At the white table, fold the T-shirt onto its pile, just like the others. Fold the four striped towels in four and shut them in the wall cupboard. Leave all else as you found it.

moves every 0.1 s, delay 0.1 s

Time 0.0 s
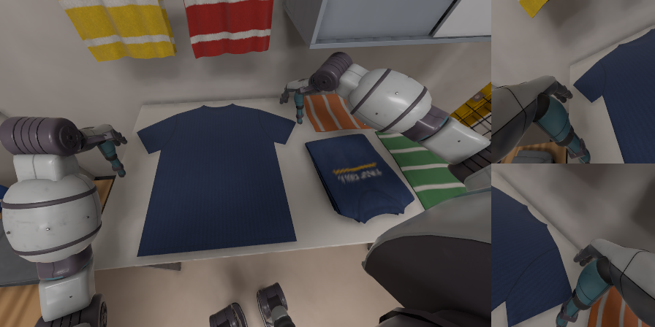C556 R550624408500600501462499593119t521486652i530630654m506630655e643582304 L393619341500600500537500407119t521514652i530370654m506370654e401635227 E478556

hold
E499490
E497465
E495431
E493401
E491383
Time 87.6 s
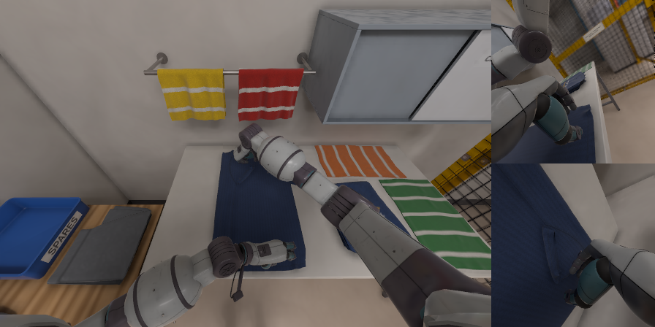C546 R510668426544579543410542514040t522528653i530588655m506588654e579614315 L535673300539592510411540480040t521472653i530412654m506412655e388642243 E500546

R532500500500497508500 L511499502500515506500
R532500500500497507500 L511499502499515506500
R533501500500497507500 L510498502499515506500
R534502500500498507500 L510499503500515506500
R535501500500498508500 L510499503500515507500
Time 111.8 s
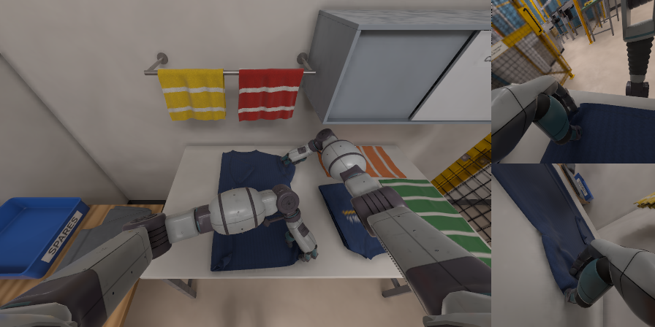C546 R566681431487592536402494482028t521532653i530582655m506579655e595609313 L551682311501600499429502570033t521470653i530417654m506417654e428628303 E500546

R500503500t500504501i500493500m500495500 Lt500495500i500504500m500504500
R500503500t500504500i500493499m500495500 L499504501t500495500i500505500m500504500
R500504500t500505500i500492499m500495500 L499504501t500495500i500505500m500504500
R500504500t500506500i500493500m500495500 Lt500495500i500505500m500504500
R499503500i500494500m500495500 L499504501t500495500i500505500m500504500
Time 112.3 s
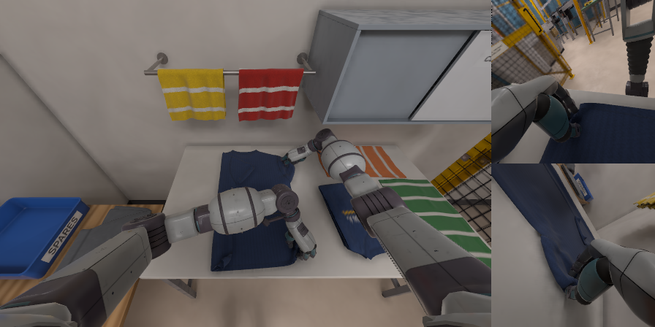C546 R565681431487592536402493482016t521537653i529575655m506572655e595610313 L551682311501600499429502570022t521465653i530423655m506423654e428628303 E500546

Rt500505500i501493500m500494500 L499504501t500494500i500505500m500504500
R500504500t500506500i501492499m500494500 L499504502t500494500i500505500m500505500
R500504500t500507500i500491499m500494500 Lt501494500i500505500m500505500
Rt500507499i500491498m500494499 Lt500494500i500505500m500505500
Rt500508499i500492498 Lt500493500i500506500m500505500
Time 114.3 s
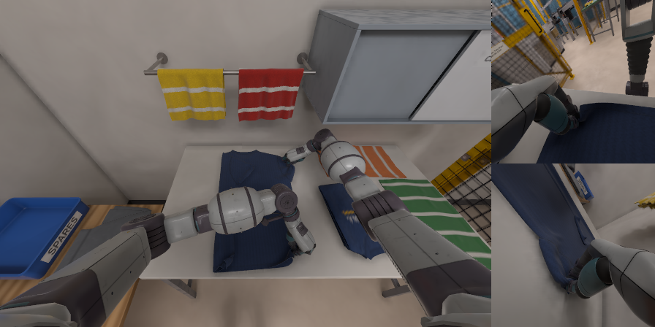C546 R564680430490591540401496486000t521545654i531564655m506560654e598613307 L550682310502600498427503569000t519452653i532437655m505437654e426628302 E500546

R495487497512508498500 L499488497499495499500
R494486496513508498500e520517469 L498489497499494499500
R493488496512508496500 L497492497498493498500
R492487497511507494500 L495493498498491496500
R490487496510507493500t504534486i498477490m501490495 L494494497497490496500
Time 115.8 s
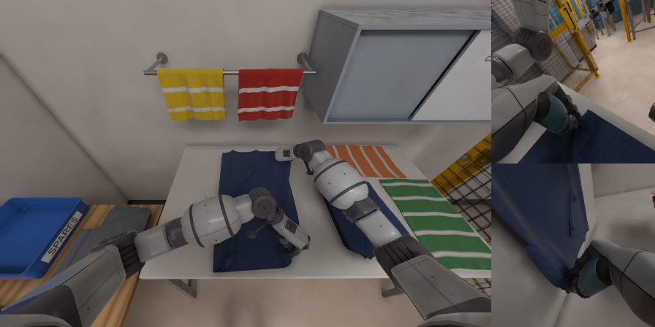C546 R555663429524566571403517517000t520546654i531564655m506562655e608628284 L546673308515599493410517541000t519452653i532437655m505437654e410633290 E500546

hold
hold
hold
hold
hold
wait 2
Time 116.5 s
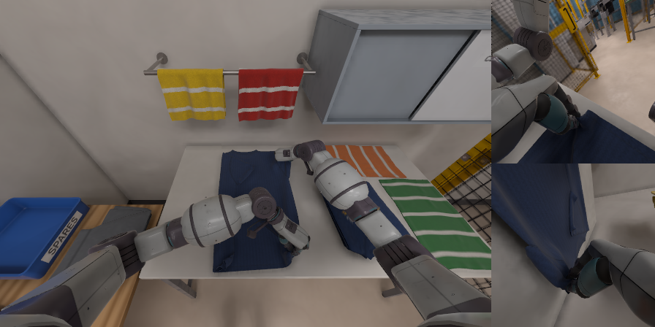C546 R555663429524566571403517517000t520546654i531564655m506562655e608628284 L546673308515599493410517541000t519452653i532437655m505437654e410633290 E500546

R500501500
R499501500 L499500500500499499500
R496498500500500499500 L498499500500498499500
R491495500499501497500 L496499499499496498500
R484491500499502495500 L492498499499493497500
R478489500499502494500t503521493i498485494m500493496 L489498499499490495500
R474488500499502493500 L488497498499489494500
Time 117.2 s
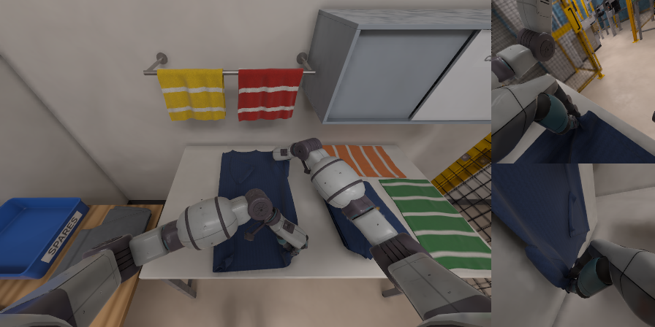C546 R549660428529565570405524518000t520546654i531564655m506562655e604628287 L543672308521598493408522531000t519452653i532437655m505437654e404634284 E500546

R474490500498503493500t503519494i498487495m501494497 L488498498499488494500
R474493500498503493500t503520493i497486494m501493497 L489499498498488495500
R476495501499503492500t503519494i498487495m501494497 L489500498498488495500
R475498501498502493500 L490500499499488494500
R474501500496502494500i499486495 L490501498500488493500
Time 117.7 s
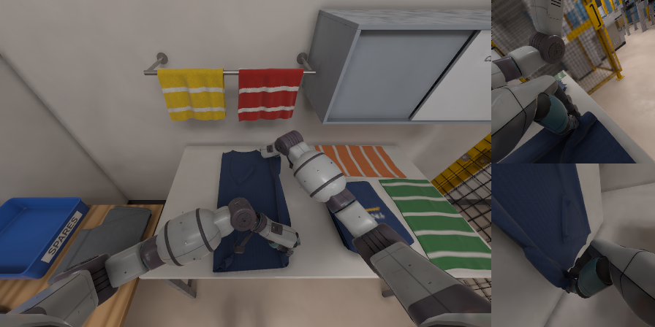C546 R536657428541563566409537521000t520547654i531565656m505562655e593628295 L537671307532595496406532510000t519452653i532438655m505437654e393636270 E500546

R474501500496502494500 L490502498501487494500
R474505500495502495500t503522492i498484494m501493496 L491502498501487494500
R475507501495502495500t503521493i498486495 L492502498501487493500
R476508502495502496500t503523492i498485494 L492502498501487493500
R476509501495502496500t503521493i498486495m501494497 L491504498501487494500
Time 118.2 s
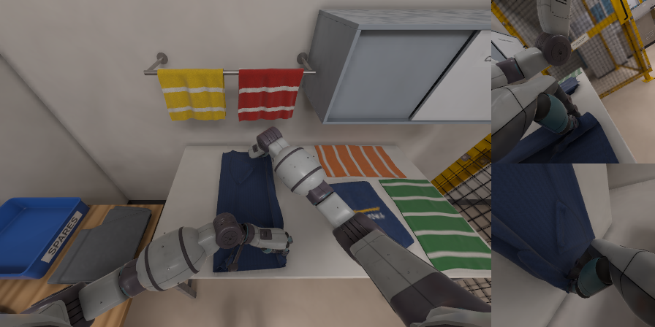C546 R524659429549564560414546521000t520546654i531563655m505561655e580626303 L534671307542591505410542490000t519452653i532438655m505436654e386639251 E500546

R477510501494502495500t503520493i498487495 L492504498501488494500
R478512501493503495500t503522493i498486495 L493505498502488494500
R478514502493503496500 L493506498502488494500
R479517501492502496500t503525491i498483493m501493496 L494508498502487494500
R481517502492502496500t503523492i498485494 L494509499503487495500
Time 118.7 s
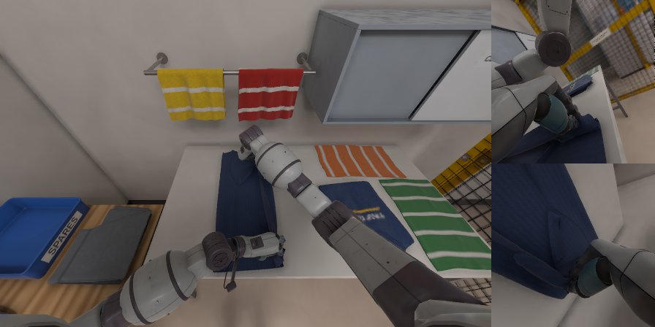C546 R512666429556566549419555518000t520545654i531563655m506561655e564622311 L530673307550585517420552472000t519452653i532438655m505436654e385642230 E500546

R483518501493503496500t503525491i498484494m501493496 L494510498503488495500
R486517501494504497500t504529490i498482493m501492496 L494510498503490495500
R490513500496503499500t504532487i497480491m501491495 L495509498502492497500
R494508501498502500500t505535486i498478490m501490494 L497507499501495499500
Rt505533487i498479491m501490495
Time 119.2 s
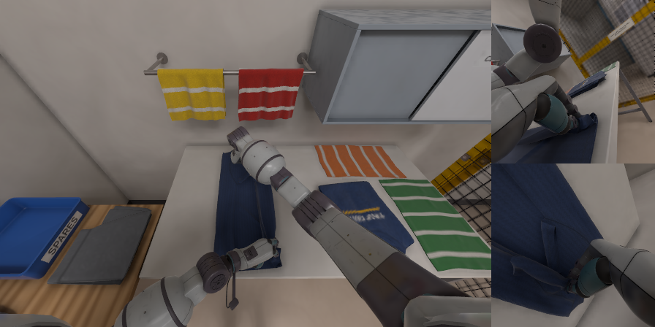C546 R505675429562568539423561516000t520546654i531563655m506561655e553618315 L527678306552580529431560460000t519452653i532438655m505436654e389643213 E500546

Rt504525491i498483493m500492496
Rt503519494i500486495m500494497
hold
hold
hold
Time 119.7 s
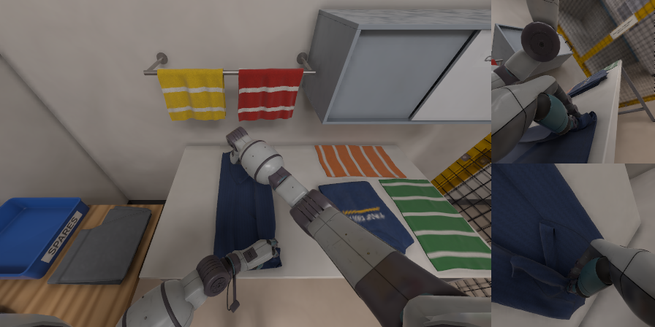C546 R505676429562568538423561516000t520546654i531564655m505561655e552618315 L527678306552580530431560460000t519452653i532438655m505436654e389644213 E500546

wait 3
Rt502513496i498494498m501501499 Lt506475490i497514494m501505497
Rt501496498i499511500m500514500 Lt504499498i498492500m500488500
Rt501481499i499524500m500527500 Lt503520500i499475500m500480500
Rt501476500i499526499m500523500 Lt504526500i500475500m500474500
Ri500519499m501516500 Lt502526501i500479499m501483500
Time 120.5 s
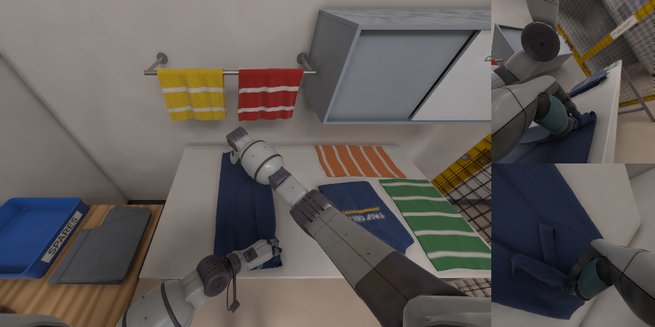C546 R505676429562568538423561516025t521535653i530580655m505581655e552618315 L527678306552580530431560460019t521461653i530422655m505421654e389644213 E500546

Rt500493500i500508499m500508500 Lt500511500m500491500
Rm500504500 Lt500506500m500498500
R500501500 Lt500505500i500499500
Lt500506501
hold
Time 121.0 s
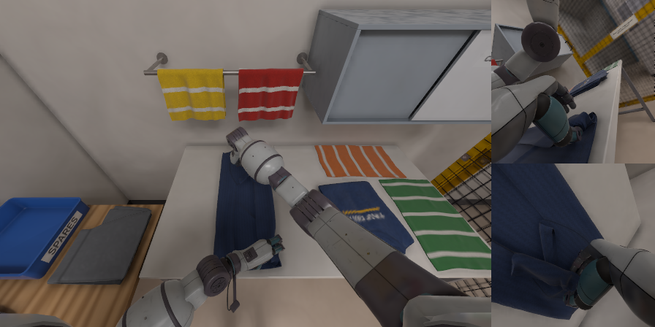C546 R505676429562568538423561516049t521523654i530592654m506592655e552618315 L527678306552580530431560460046t522474652i530408654m506408654e389644213 E500546

L501501500t500506501
hold
L501501499t500506501
R499499500 Lt500506501
L501501499t500506501
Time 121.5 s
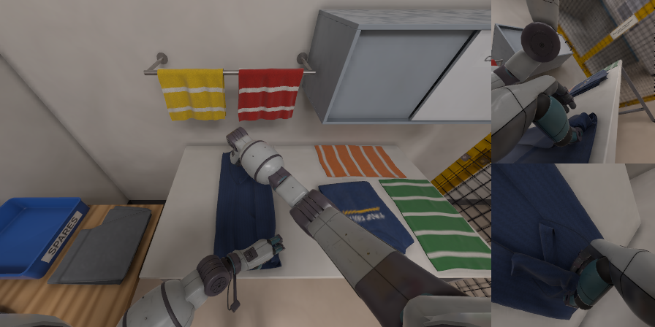C546 R505676429562568538423561516049t521523654i530592654m506592655e552618315 L527677306552580530431560460048t521476653i530408654m506408654e390644212 E500546

hold
L501501499
hold
L501501500
L501501500
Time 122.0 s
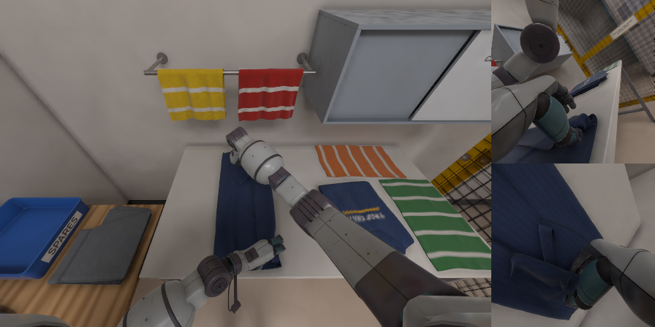C546 R504675429562568538423561516049t521523654i530592654m506592655e552618315 L527677306552580530431560460049t521477653i530408654m506408654e390644212 E500546

R500499500 L501501499
L501501499t501504500
hold
R499500500 L501501500t502503500
L501501500
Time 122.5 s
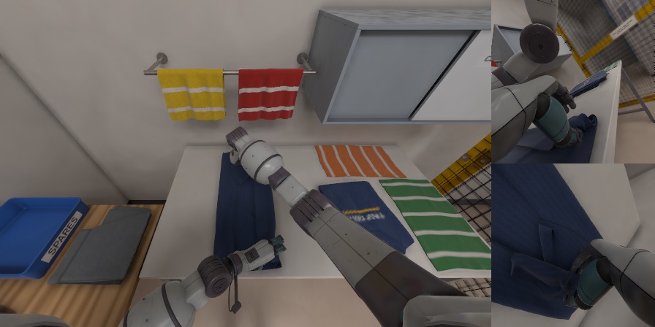C546 R504675429562568538423561516049t521523654i530592654m506592655e552618315 L528677306552580530431560460050t521478653i530408654m506408654e391644212 E500546

hold
R498496500500500501500 L496497501t501502500
R496491499501500503500 L490491502499500501500t501501500
R494484497503502506500 L484483503498499503500
R494481494504504508500 L480476502497498504500t500497500
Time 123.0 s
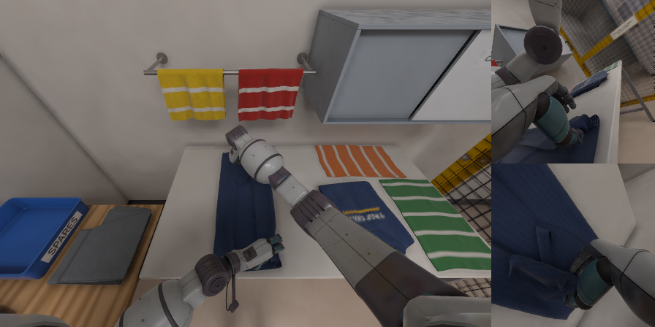C546 R502671428559570539420557518049t521523654i530592654m506592655e554619314 L524673306550582529430558458051t522479653i530408654m506408654e389643211 E500546

R499480492504507510500 L476476503497496505500t499497500
R506483492503509511500 L473481507497494506500e502498483
R513488491502510512500 L470485512496493506500e502499487
R516489491502511512500 L467487517496493505500e498498494
R520492490501511512500e528510487 L465489521496493505500
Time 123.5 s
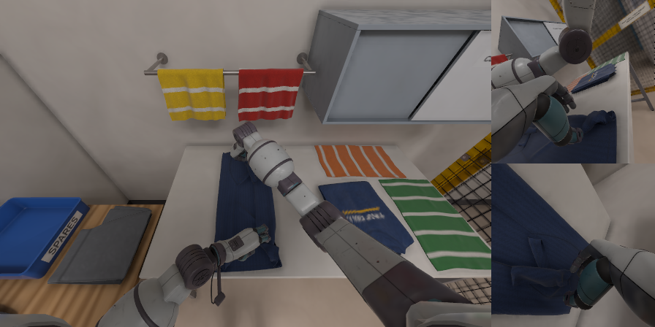C546 R506663424549580535414538535049t521523654i530592654m506592655e562626307 L508663311539588528429548448048t521477653i530408654m506408654e387641205 E500546

R522492489501511512500e537505489 L464490524496493506500
R525492488502511512500e535507484 L465492526496493506500
R525497486502511512500 L467495526496492506500
R525498485501511512500 L468496526496492505500
R524498484500511512500 L470497525496493505500
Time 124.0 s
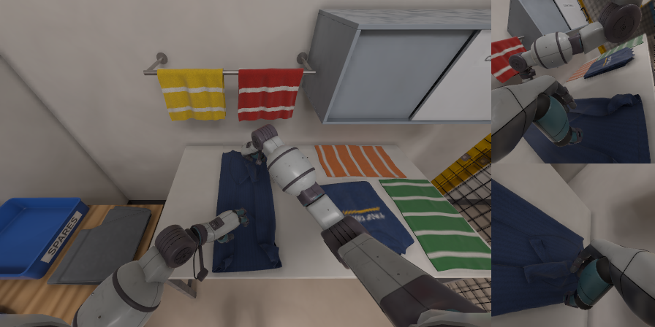C546 R518660416536589528417517553049t521523654i530592654m506592655e578632297 L489660324527593525433537435048t521477653i530408654m506408654e383640210 E500546

R523499483500510512500e524510476 L471499527497493505500
R523501482499510512500e525509476 L472500528497493504500
R525501480498510512500 L474500529497494503500
R526502477498510512500 L474500530497494503500
R526500476498510513500 L475499532497493503500
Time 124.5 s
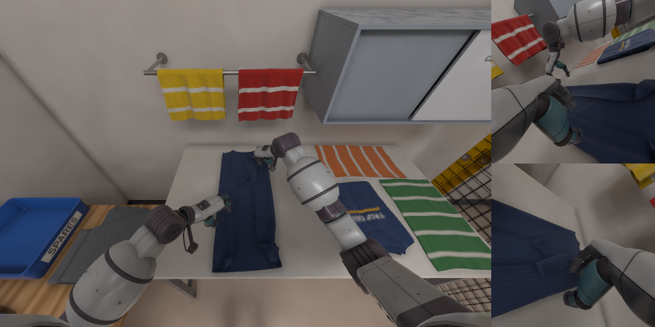C546 R531659404518596521428498569049t521523654i530592654m506592655e589638282 L472660341518596521440527425048t521477653i530408654m506408654e381639220 E500546

R527500474498510513500 L475499532497493503500
R528501473498510512500 L476500534497494503500
R528501471498510512500 L477500536497494503500e504501527
R528501470497510512500 L478499537497494503500e506502528
R528501471498509512500 L480499535497494503500
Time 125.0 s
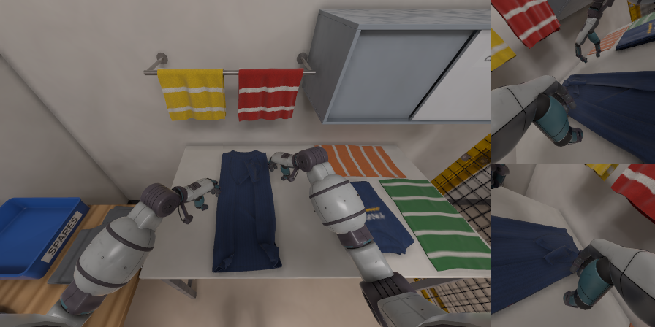C546 R546659388498599516444486582049t521523654i530592654m506592655e598644261 L459659360511598516448520417048t521477653i530408654m506408654e382639234 E500546

R521502477498507509500 L486500527498495502500
R514501484498505506500 L491499518499497502500
R507500492 L495500509
hold
R500501500500500500500
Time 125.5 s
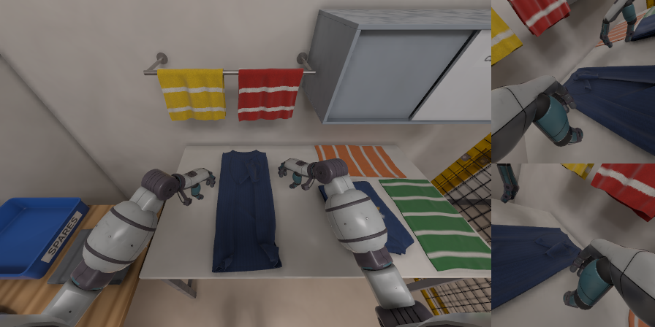C546 R551660382491598515450483585049t521523654i530592654m506592655e602646251 L456659367509599515451517415048t521476653i530408654m506408654e383639242 E500546

L500500500
L500500501500499500500t500501500i500499500m500499500
R497501504500501500500t500499500i500501500m500501500 L501501505500498500500
R494502509500502500500 L503503511500497500500
R490505518499505500500e480505514 L505506523500495500500
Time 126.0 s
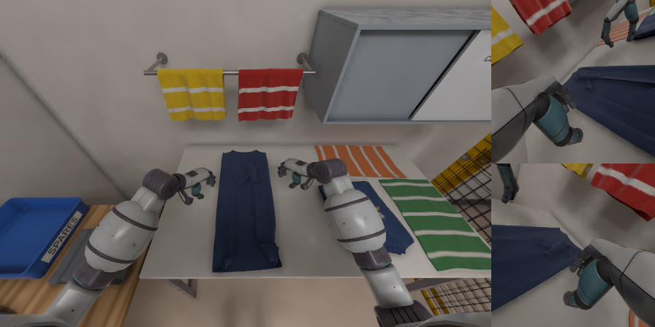C546 R549660384491598515452482586050t521523654i530593654m506593655e600646253 L456660369508599515453517413050t521477653i530407654m506407654e385640243 E500546

R486508527499508499500 L507507534500493500500
R483510533499509499500 L508510541499491500500
R483509535500509499500 L509510544499491501500
R483509535500510499500 L510510544500491501500
R484509534500510499500 L509509543500490501500
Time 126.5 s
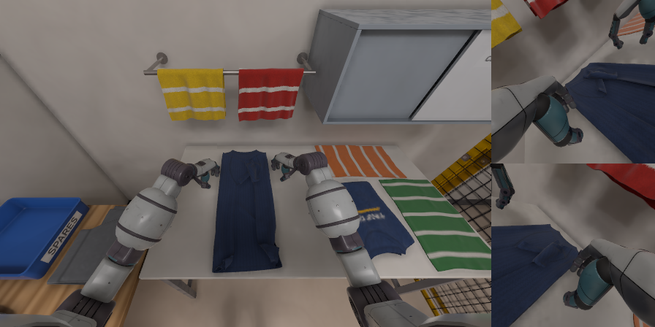C546 R542665401494599514466485593050t521523654i530593654m506593655e584648265 L460665390506599514467515407050t521477653i530407654m506407654e400644259 E500546

R484509534500510499500 L509509543500490501500
R484510535500510499500e483492527 L509509544500490501500
R485510536501510499500e491488529 L509510544500490500500
R488509536501510499500e496485531 L509509544500490501500
R487509536499508500500e500480535 L508509544499491501500
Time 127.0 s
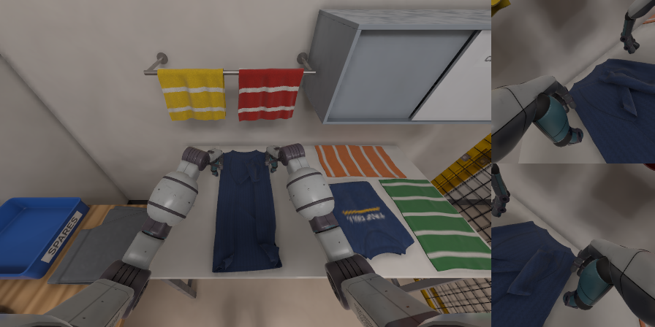C546 R533671422498599513485487598050t521523654i530593654m506593655e575643281 L466671416502599512486512402050t521477653i530407654m506407654e418643277 E500546

R488509537497507500500e497477539 L508509544498493501500e524485538
R489508537497506499500e494474541 L508509545497494501500e514477543
R489509537496506499500e495470542 L507510545497494501500e510471545
R491508537496506500500e493467542 L506509544497494500500e510467545
R493507535497505500500e484469537 L505508542497494500500e517467542
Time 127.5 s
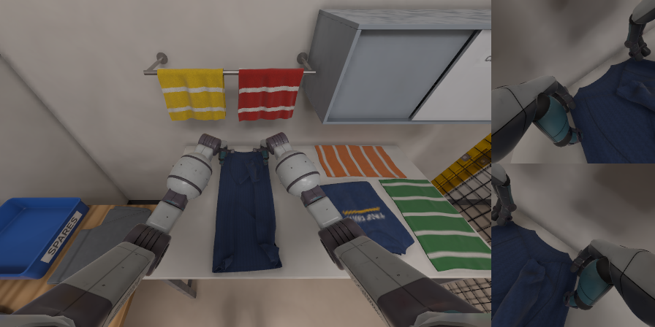C546 R527675439500600505495495600050t521523654i530593654m506593655e572627304 L469675437500600506496506400050t521477653i530407654m506407654e427630301 E500546

R495506527498504500500e480478527 L504506532497496500500e520475532
R495503518499503500500e484486518 L504503521499497500500e516484520
R498501509 L501502510
hold
hold
